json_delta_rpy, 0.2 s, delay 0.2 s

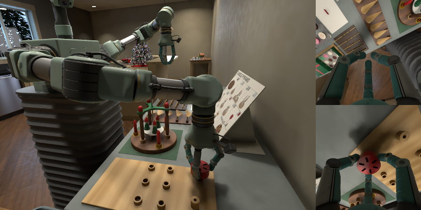R 626 -236 51, 0 0 -100, -96 -29 0, 49, tips 0 -32 147, 29 17 146, -28 16 146. L 423 296 322, 0 0 -100, -1 -100 0, 14, tips 0 15 147, 13 -8 147, -13 -8 147. Base. Camera 614 -660 401, -24 91 -33, 97 24 -4

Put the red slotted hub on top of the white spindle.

{"right": {"position": {"x": -9.4, "y": 9.1, "z": 28.6}, "grip": 0.24}}
